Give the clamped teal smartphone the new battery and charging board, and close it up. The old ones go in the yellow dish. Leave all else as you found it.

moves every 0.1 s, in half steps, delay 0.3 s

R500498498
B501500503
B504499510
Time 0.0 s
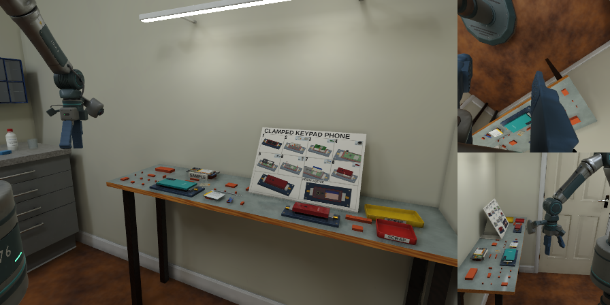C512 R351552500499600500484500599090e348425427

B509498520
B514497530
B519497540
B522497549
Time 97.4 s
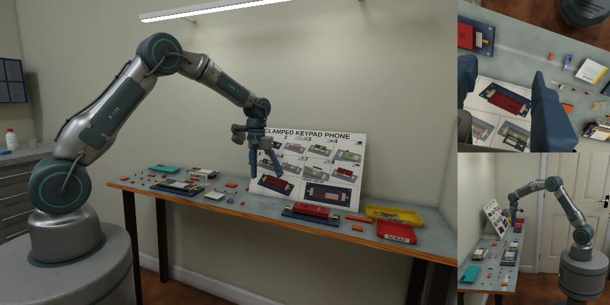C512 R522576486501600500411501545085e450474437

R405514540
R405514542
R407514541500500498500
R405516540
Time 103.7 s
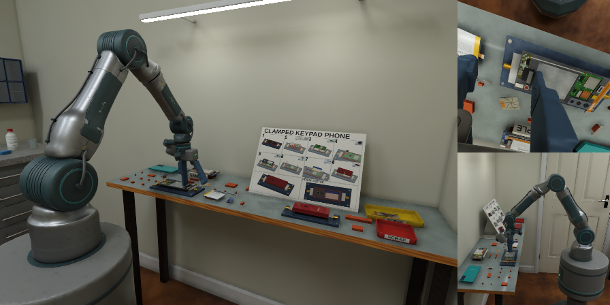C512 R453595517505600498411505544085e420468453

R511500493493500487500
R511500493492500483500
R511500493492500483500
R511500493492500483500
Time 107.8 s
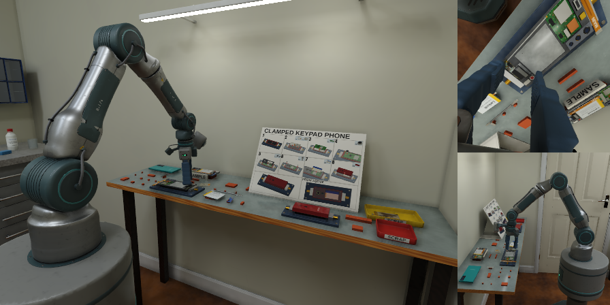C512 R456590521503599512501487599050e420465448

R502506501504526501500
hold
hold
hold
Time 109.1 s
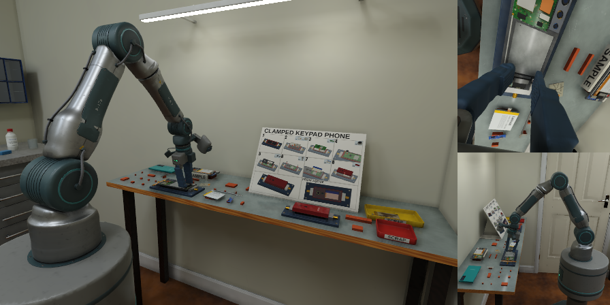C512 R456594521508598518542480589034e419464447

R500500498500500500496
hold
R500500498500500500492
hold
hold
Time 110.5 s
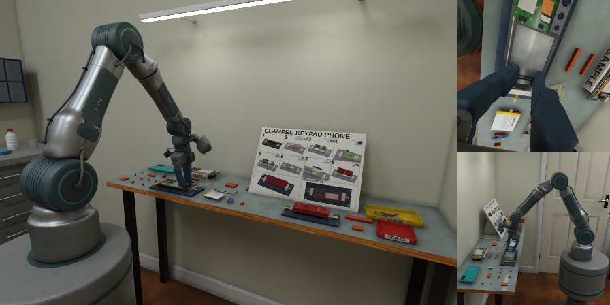C512 R455594521508598518543480588026e419464447

hold
R502500500
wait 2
R500500498
R500502498
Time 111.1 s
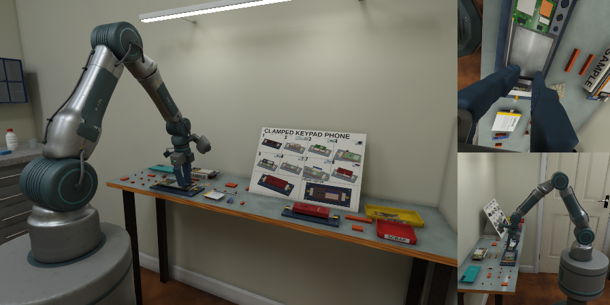C512 R455594521508598518544480588025e418464447

hold
hold
R500500498500500500508
hold
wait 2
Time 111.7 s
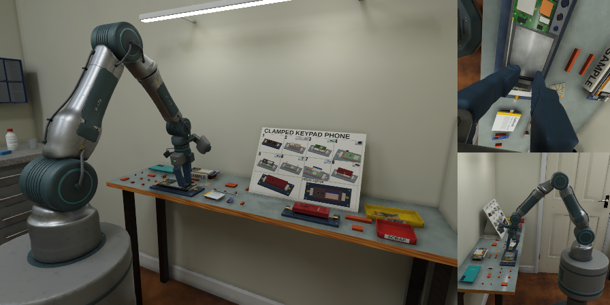C512 R455594521508598518544480588025e419464447

R500496498
R500486498
R500480500
hold
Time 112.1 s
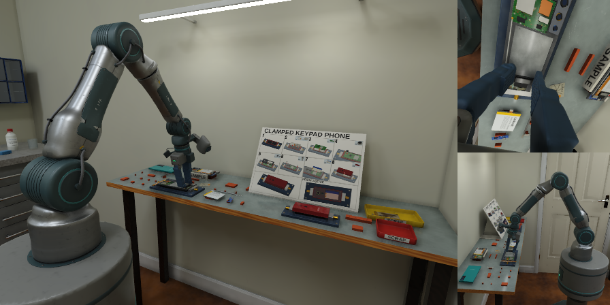C512 R455594521508598518544480588032e419464447

hold
hold
R503488479492500502540
R504480456483500504540
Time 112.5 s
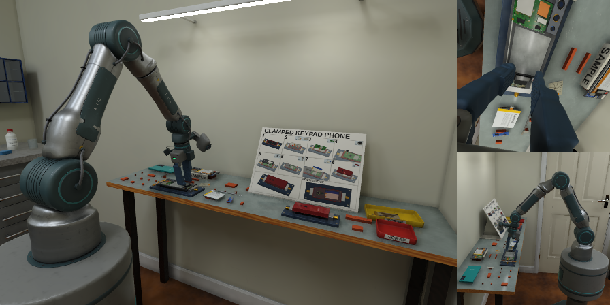C512 R455592521508598518544480588033e418463446

R506484439477500506540
R505494437475500506531
R504508456481500505500
R501516479
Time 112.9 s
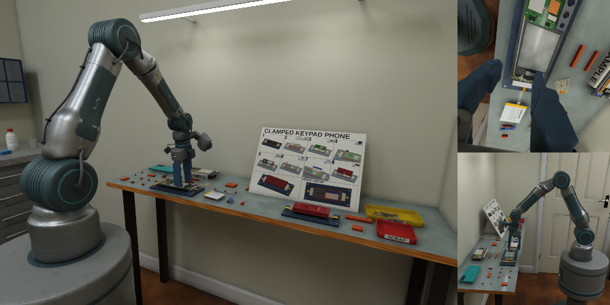C512 R455590515506599510544488589067e418463444

R498514492
hold
hold
hold
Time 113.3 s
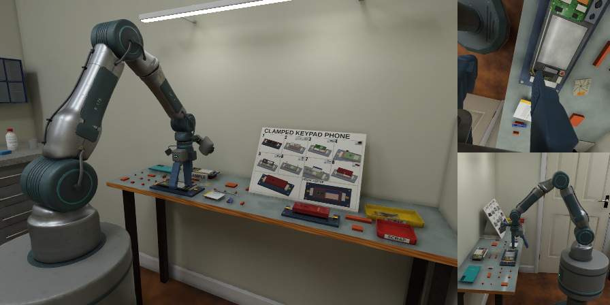C512 R456592508503600499544499590085e420463445

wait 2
R500502500
R500508500500500502500
R500510498
R499510496
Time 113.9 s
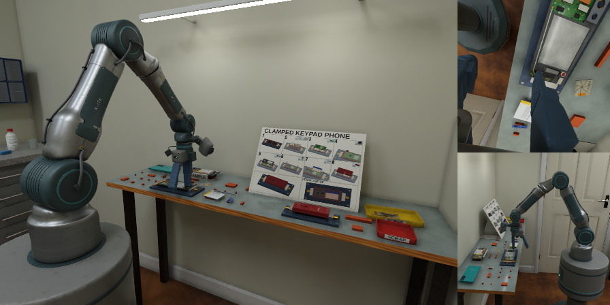C512 R456592507503600499544499590085e420463445

R499506494
R497500495
R497498495
hold
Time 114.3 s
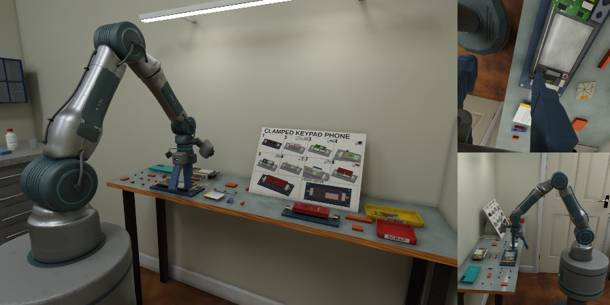C512 R456595507502600499544500590085e421464446

R500498498
hold
hold
R499498496
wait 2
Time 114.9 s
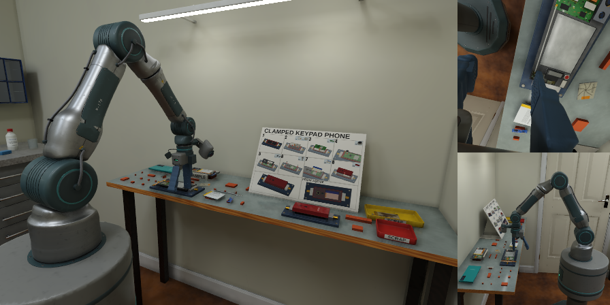C512 R456595507503600499544499590085e420464446

R497498497
hold
hold
hold
hold
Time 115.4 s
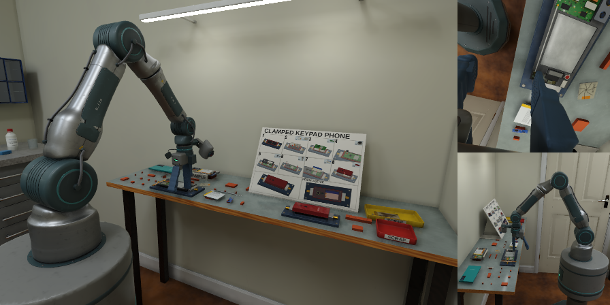C512 R456595506503600499544499590085e420464446

hold
R499496496
hold
R500496498
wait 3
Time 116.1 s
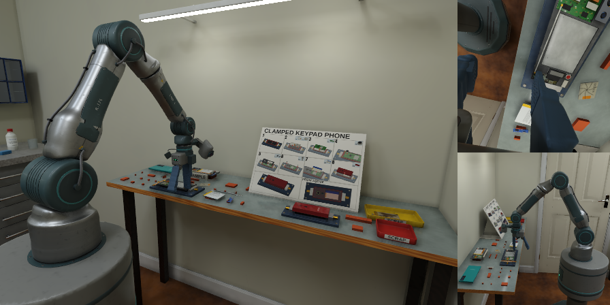C512 R456595506503600499544499590085e420464446

R495498495
R492498492
R489498490
R489498490
R487498491
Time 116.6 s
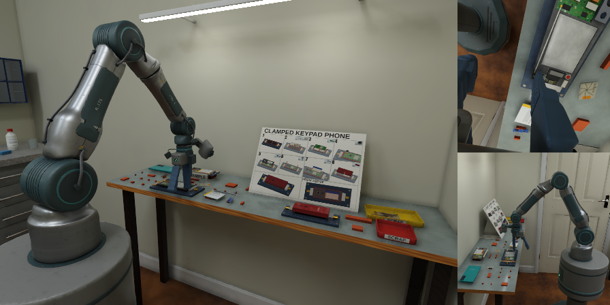C512 R456595506503600499544499590085e420464445

R487496491
R487496491
R490496492
R497486497
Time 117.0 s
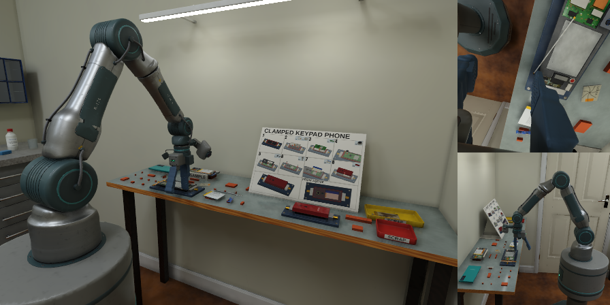C512 R453595504503600499544499590085e419463444

R504478501
R504482501
hold
R500496500
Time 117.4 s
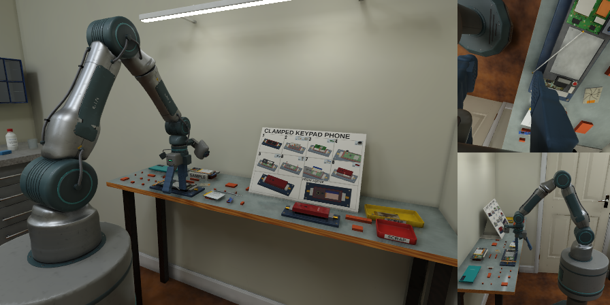C512 R451595503503600499544499590085e418462443

hold
R502496501
R514496515497500497500
R527494528496500493500
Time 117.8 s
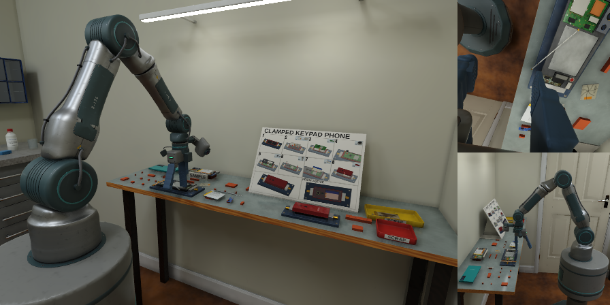C512 R452592503503600499544499590085e417461442

R536494537496500491500
R536496537495500489500
R530502530496500491500
R522506523498500492500
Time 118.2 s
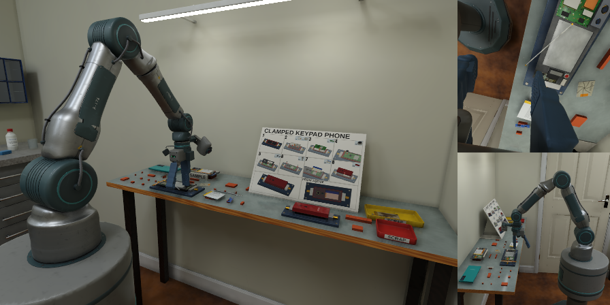C512 R455591506505600498544500590085e419463445

R511504512499500496500
R503500503
hold
hold
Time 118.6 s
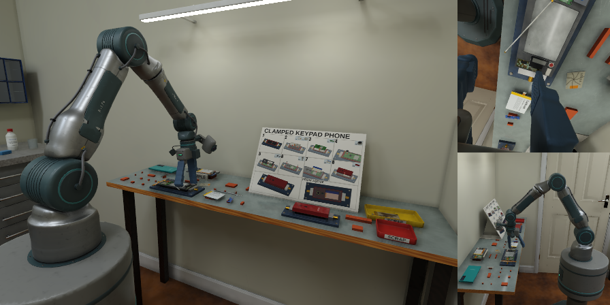C512 R462592513511599495544500590085e421467451

R500504498
R497508497
R497512497
R497510497
R497506495
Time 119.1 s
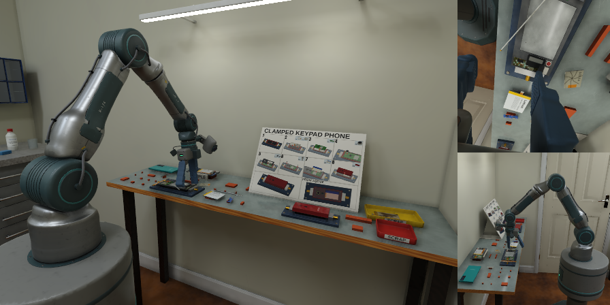C512 R462593514512599494544500590085e421467451

R496500493
R495500489500500498500
R495498489
R495498489
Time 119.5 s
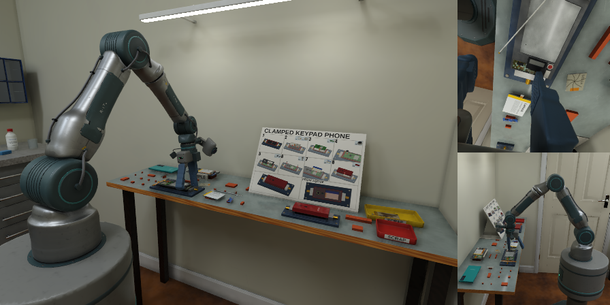C512 R462595513512599495544500590085e422468452

R495494489
R494492491
R494492491
hold
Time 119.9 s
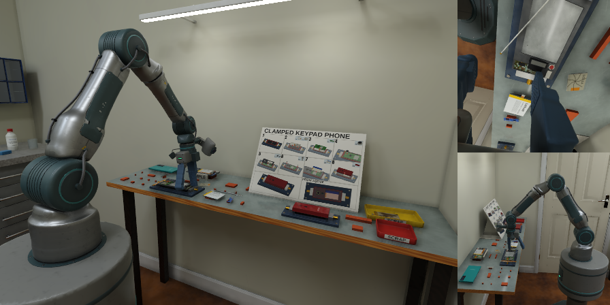C512 R462595513513599495544499590085e421467451

hold
hold
hold
hold
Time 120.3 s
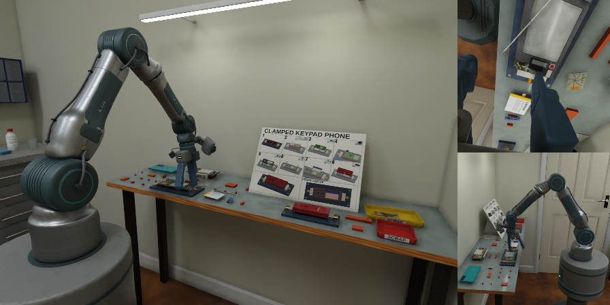C512 R462594513513599495545499590085e421467451

hold
hold
hold
hold
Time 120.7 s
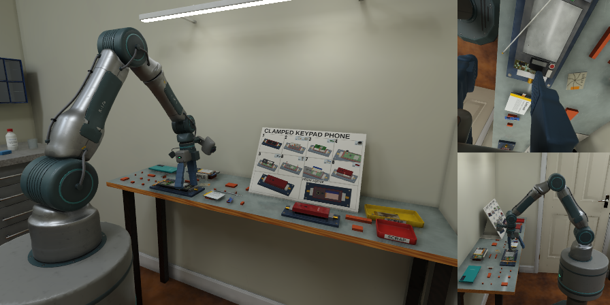C512 R462594513513599495545499590085e420467451

hold
hold
hold
hold
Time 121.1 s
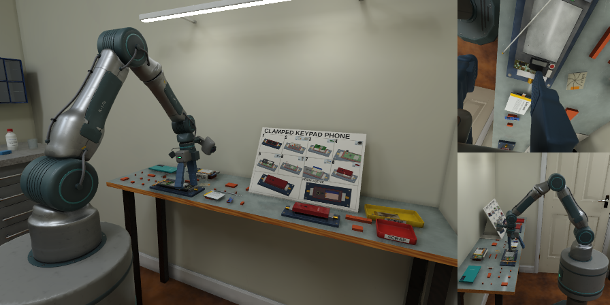C512 R462594513513599495545499590085e420467451

R496496493
hold
hold
hold
